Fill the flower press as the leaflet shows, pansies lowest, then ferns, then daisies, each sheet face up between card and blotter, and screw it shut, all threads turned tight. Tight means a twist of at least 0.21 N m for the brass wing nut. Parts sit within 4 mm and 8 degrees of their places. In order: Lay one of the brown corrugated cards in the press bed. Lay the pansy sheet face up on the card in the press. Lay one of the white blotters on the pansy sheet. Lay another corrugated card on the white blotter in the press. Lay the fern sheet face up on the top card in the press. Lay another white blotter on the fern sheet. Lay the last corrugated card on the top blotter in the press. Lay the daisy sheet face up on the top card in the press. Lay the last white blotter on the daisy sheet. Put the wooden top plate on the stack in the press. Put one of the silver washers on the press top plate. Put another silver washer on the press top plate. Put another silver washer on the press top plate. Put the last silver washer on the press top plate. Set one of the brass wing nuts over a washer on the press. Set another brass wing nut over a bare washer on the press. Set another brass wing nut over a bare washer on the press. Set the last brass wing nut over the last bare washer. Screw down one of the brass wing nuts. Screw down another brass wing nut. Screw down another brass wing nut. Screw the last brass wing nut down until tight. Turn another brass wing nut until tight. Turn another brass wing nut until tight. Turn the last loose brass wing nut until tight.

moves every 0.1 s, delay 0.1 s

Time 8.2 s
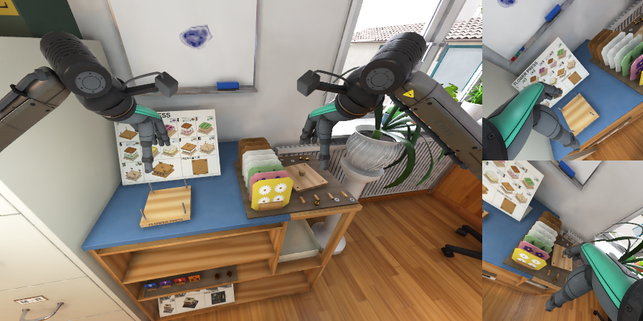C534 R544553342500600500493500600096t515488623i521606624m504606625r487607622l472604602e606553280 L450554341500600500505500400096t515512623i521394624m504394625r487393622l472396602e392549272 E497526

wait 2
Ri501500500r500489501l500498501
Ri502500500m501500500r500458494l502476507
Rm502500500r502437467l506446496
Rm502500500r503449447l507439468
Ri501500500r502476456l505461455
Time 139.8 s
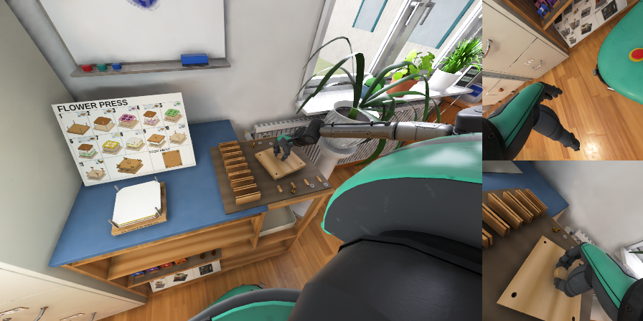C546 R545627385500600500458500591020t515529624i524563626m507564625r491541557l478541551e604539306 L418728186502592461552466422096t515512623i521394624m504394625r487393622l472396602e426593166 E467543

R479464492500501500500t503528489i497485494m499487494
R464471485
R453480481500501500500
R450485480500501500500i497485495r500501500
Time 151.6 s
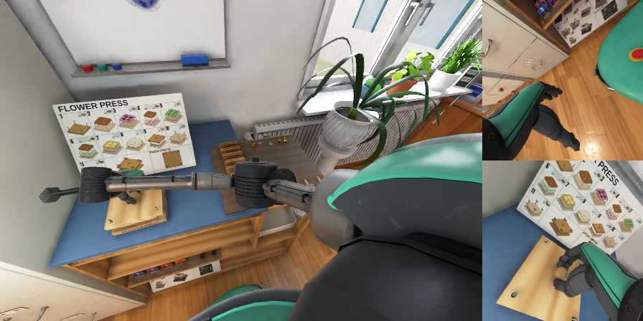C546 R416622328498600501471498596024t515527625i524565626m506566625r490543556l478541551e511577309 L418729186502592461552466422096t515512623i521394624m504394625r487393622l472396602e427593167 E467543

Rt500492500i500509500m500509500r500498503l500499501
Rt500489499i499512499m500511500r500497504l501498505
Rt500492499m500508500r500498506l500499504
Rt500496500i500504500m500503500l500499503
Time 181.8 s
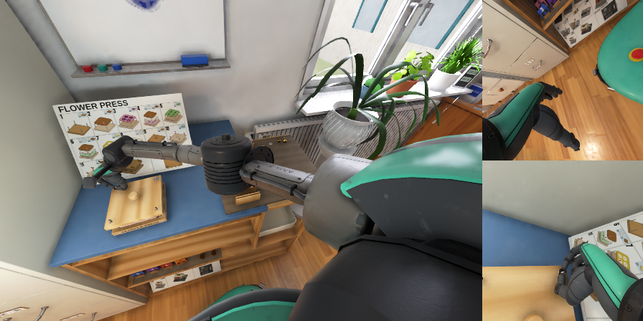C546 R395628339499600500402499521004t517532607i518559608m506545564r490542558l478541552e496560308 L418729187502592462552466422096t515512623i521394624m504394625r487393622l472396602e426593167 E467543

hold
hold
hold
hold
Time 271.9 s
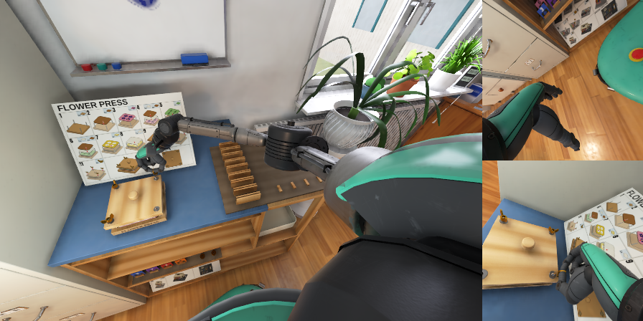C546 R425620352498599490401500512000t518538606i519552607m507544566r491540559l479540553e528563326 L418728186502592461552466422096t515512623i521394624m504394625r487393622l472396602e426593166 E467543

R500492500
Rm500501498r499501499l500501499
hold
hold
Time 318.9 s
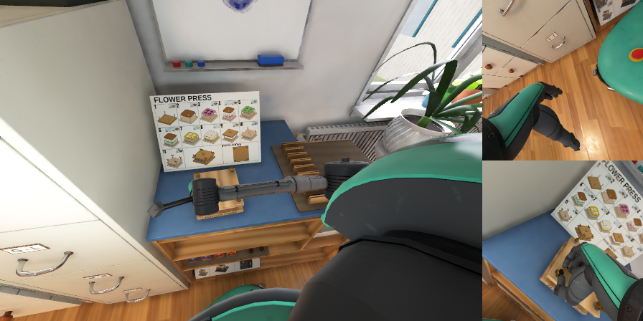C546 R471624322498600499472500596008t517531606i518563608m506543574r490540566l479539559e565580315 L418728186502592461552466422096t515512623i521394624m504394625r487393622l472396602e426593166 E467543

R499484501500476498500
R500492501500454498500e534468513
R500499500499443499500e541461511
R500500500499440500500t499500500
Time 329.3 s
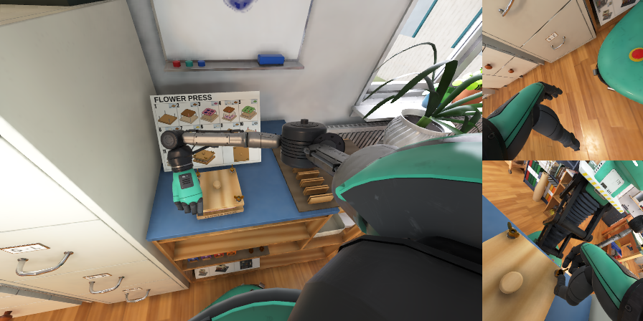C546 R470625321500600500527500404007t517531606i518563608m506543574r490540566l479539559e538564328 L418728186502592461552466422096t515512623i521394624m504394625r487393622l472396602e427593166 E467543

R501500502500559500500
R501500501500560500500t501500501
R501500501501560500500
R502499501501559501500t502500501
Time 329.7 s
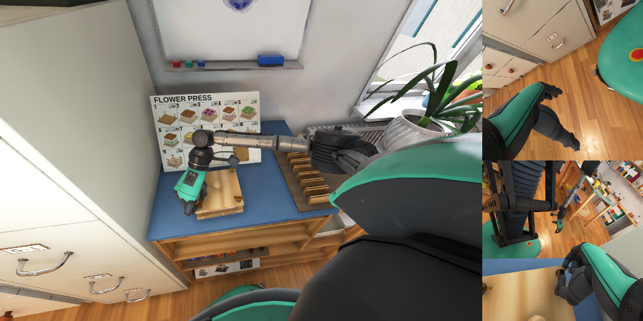C546 R469625322501600500448501415007t516531606i518563608m506543574r490540566l479539559e556566326 L418728186502592462552466422096t515512623i521394624m504394625r487393622l472396602e426593166 E467543

R502499500500556501500
R502499500500553501500
R501500499501550501500
R501499499501548501500
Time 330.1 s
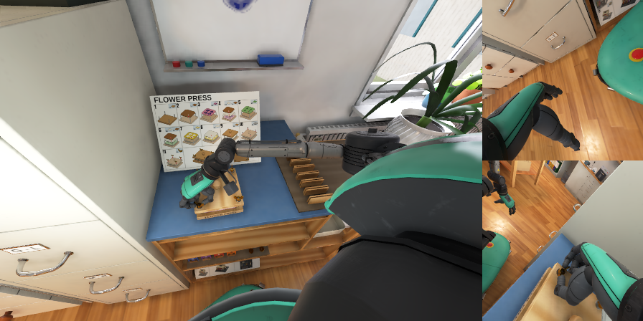C546 R470625322501600500403501475008t517531607i518563608m506543574r490540566l479539559e574564322 L418728186502592462552466422096t515512623i521394624m504394625r487393622l472396602e426593166 E467543

R501499499501549501500
R500499499501551501500
R500499499501554501500t501501499
R500499500501557501500
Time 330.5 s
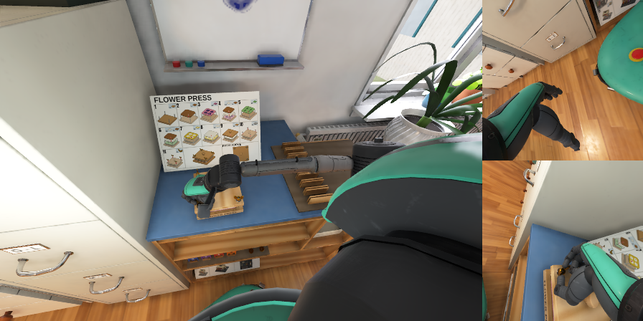C546 R470625322500600499409501542008t517531607i518563608m506543574r490540566l479539559e578568318 L418728186502592461552466422096t515512623i521394624m504394625r487393622l472396602e426593166 E467543

R500499500502559500500
R500498499502560500500
R500494499501547500500
R500485500501517500500
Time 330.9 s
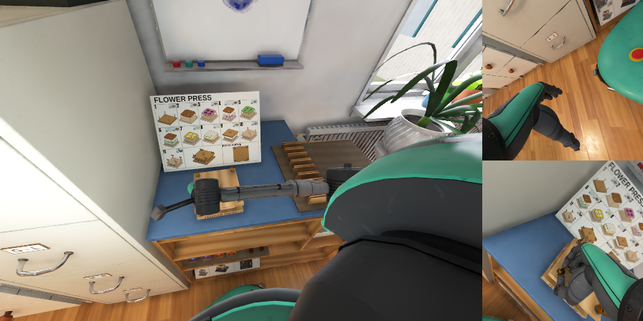C546 R471625322499600499467500594008t518531607i518563608m506543574r490540566l479539559e567583312 L418728186502592461552466422096t515512623i521394624m504394625r487393622l472396602e426593166 E467543

R500482501501485499500
R500488502500460499500
R500496501500447499500e540463515
R499499501499441500500t499500500
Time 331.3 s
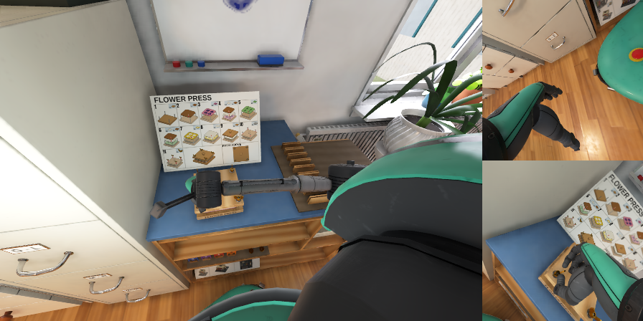C546 R470620322501600500443500582007t518531606i518563608m506543574r490540566l479539559e567581313 L418728186502592462552466422096t515512623i521394624m504394625r487393622l472396602e426593166 E467543

R499499500499441500500
R499499500498443501500e515462515
R499499500498445502500e502460520
R499498502499449502500
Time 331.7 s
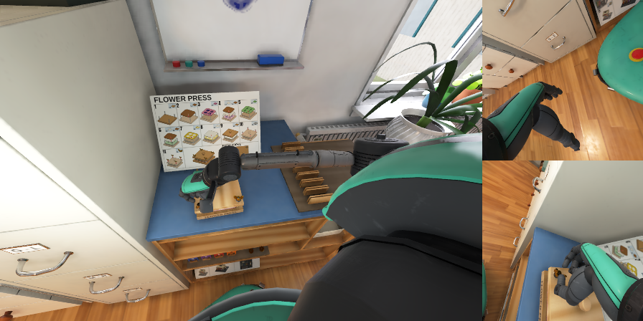C546 R470620321501600500401501515007t517531606i518563608m506543574r490540566l479539559e578566319 L418728186502592462552466422096t515512623i521394624m504394625r487393622l472396602e426593166 E467543

R498498502499452501500
R498499500498450500500
R498499499498446500500e466504511
R499499498498442501500
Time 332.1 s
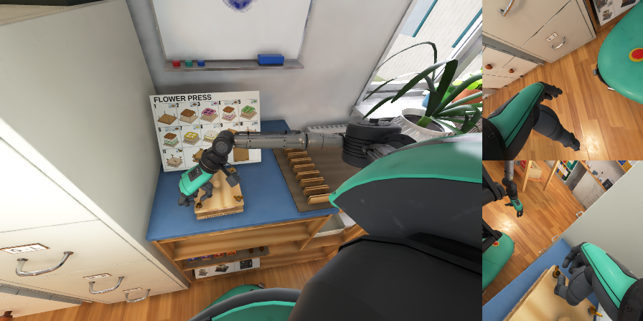C546 R470620322500600501415501448007t517531606i518563608m506543574r490540566l479539559e572560325 L418728186502592461552466422096t515512623i521394624m504394625r487393622l472396602e426593166 E467543

R499499498499441500500
R499499498499440500500
R499499498499440499500e444497506
R500499498499440499500e445490505
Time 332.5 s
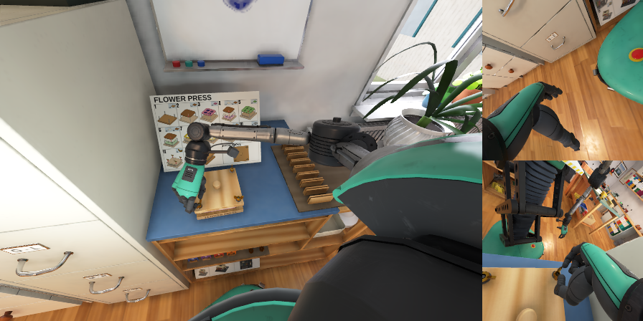C546 R470620321499600500480500402007t517531606i518563608m506543574r490540566l479539559e554562328 L418728186502592461552466422096t515512623i521394624m504394625r487393622l472396602e426593166 E467543

R500499498500440499500
R500499498500454499500
R500499499500477499500
R501500501501493499500
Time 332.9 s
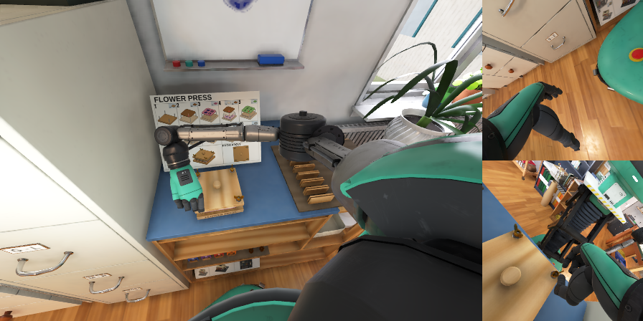C546 R470620321499600499548500412007t517531606i518563608m506543574r490540566l479539559e536559329 L418728186502592462552466422096t515512623i521394624m504394625r487393622l472396602e427593166 E467543

hold
hold
R500505500500505499500
R500514500500513500500
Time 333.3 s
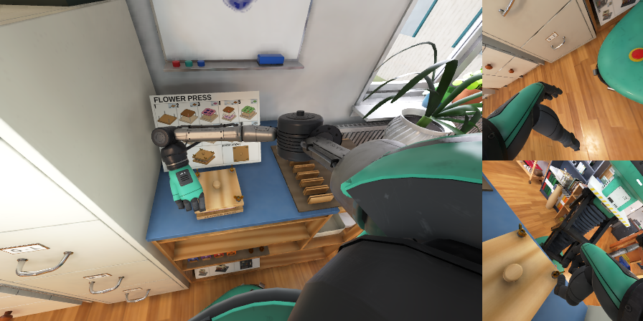C546 R470620321499600500550500413007t517531606i518563608m506543574r490540566l479539559e534559329 L418728186502592461552466422096t515512623i521394624m504394625r487393622l472396602e426593166 E467543

R500516501500528500500e518507500
R500509502500545500500e534505501
R501502502500556500500e547504501
R501500502500560501500
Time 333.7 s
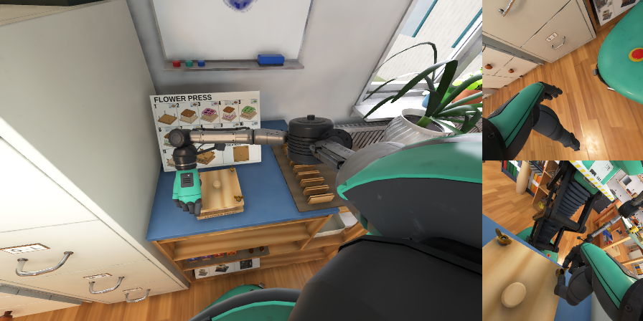C546 R470625321500600500506500400007t517531606i518563608m506543574r490540566l479539559e541562329 L418728186502592461552466422096t515512623i521394624m504394625r487393622l472396602e426593166 E467543

R501500502501560501500
R501500502501560501500t501499500e554495492
R501499501500557501500
R501499501500554501500
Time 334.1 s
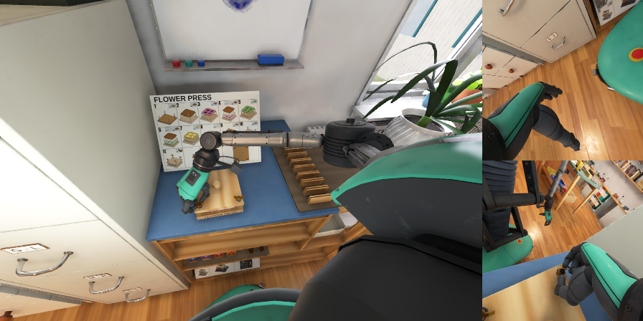C546 R470625322501600501430501429007t517531606i518563608m506543574r490540566l479539559e562562327 L418728186502592461552466422096t515512623i521394624m504394625r487393622l472396602e426593166 E467543

R501500501500551501500t501500501
R501500500501550501500e526506486
R501500499501549501500e520523480
R501500499500553500500e512537475
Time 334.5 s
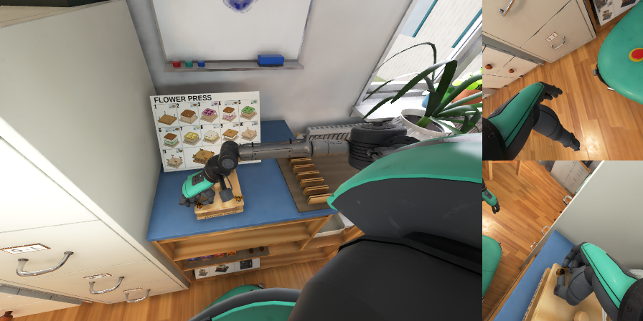C546 R470625322501600500400501492008t517530607i518563608m506543574r490540566l479539559e576561323 L418728186502592462552466422096t515512623i521394624m504394625r487393622l472396602e426593166 E467543

R502500500500557500500
R501499500501560500500
R501499500502560500500t501501499
R501499500502561500500
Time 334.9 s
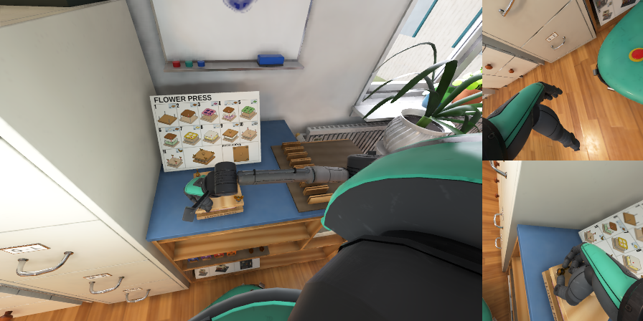C546 R470625322500600499424501565008t518530607i518563608m506543574r490540566l479539559e577574315 L418728186502592462552466422096t515512623i521394624m504394625r487393622l472396602e426593166 E467543

R501499500502559500500
R500492499501535499500t500501499
R500484499501504498500
R499484501500473499500
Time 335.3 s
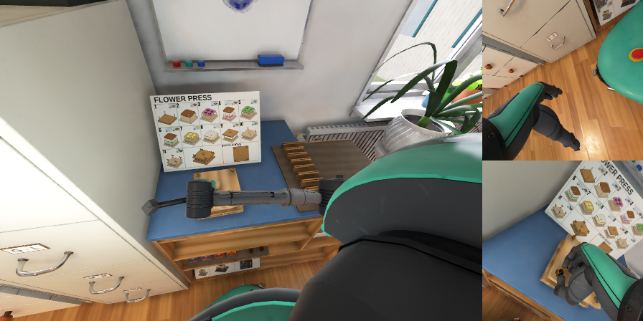C546 R471623322499600500476500597008t517530607i518563608m506543574r490540566l479539559e563588308 L418728186502592461552466422096t515512623i521394624m504394625r487393622l472396602e427593166 E467543

R500492502500453499500
R500499501499442499500
R500500500499440500500e534459516
R499499500499442500500
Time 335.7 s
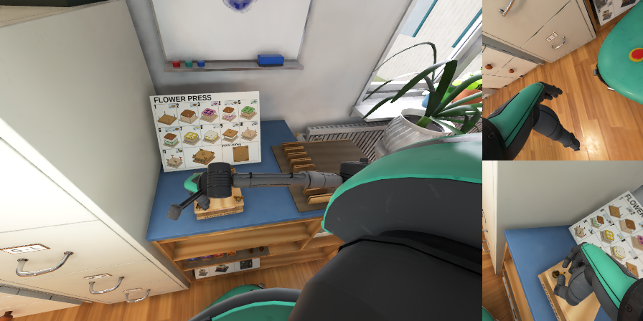C546 R470620322501600500422500563007t518531606i518563608m506543574r490540566l479539559e573579313 L418728186502592461552466422096t515512623i521394624m504394625r487393622l472396602e426593166 E467543

R499499500499445501500t500500501
R499499500498447501500
R499499501498448501500
R498498500498447501500
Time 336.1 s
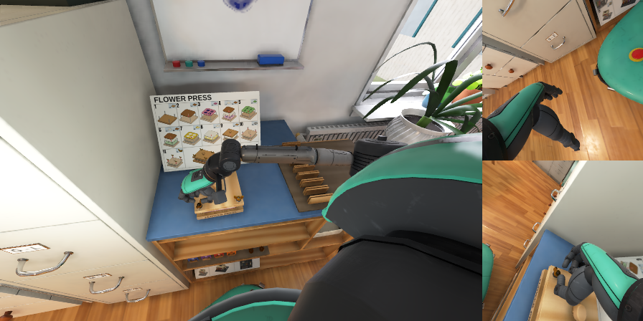C546 R470620322501600501400501492007t518531607i518563608m506543574r490540566l479539559e578567318 L418728186502592461552466422096t515512623i521394624m504394625r487393622l472396602e426593166 E467543

R498499499498444501500
R498499498498441500500
R499499498499440500500
R499499498499439500500
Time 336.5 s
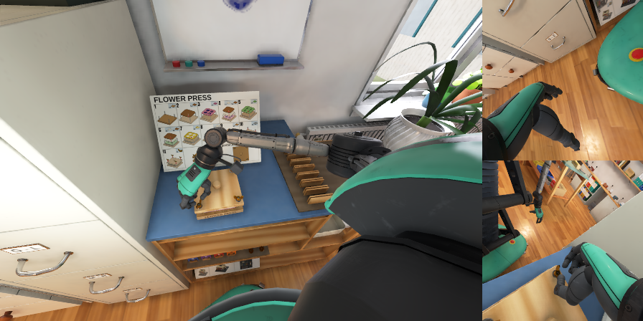C546 R470620322500600501435501424007t518531607i518563608m506543574r490540566l479539559e566568323 L418728186502592461552466422096t515512623i521394624m504394625r487393622l472396602e426593166 E467543

R499499497498439500500e445494510
R499499497499439499500
R500498498499439499500e449488504
R500501499499449499500e459484503
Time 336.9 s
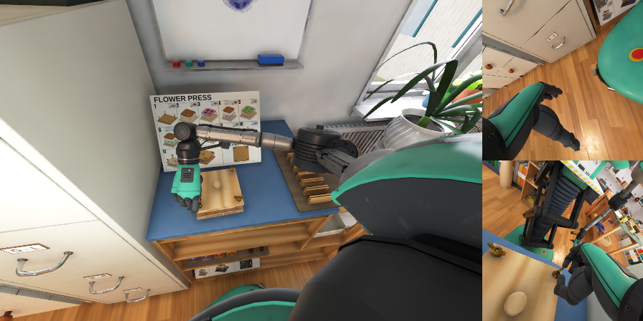C546 R470620321499600501513501401007t518531607i518563608m506543574r490540566l479539559e546566327 L418728186502592461552466422096t515512623i521394624m504394625r487393622l472396602e426593166 E467543

R500510499499477499500
R500516500500508499500
R501513500500536500500
R501504501501552500500
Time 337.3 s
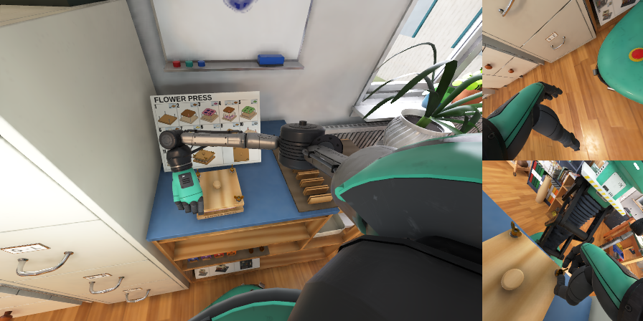C546 R470625321500600500532500405007t518531607i518563608m506543574r490540566l479539559e537564327 L418728186502592462552466422096t515512623i521394624m504394625r487393622l472396602e427593166 E467543

R501500502501558500500
R501500501500560501500
R501500501500560501500t501500499
R501499501500560501500e552494491
